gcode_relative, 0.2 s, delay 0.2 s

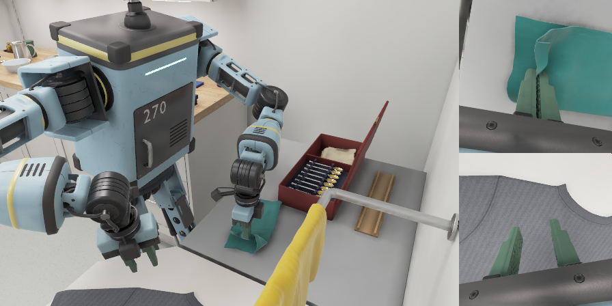R 305 -367 172, 1 21 -98, 71 69 15, 34. L 390 -58 44, -1 1 -100, -18 98 1, 2. Base. Camera 748 -717 750, -46 73 -50, 86 52 -2

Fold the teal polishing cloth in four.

T2 G91 G1 X-0.2 Y2.1 Z12.5 A0.0 B-0.1 C-0.7 S0.0
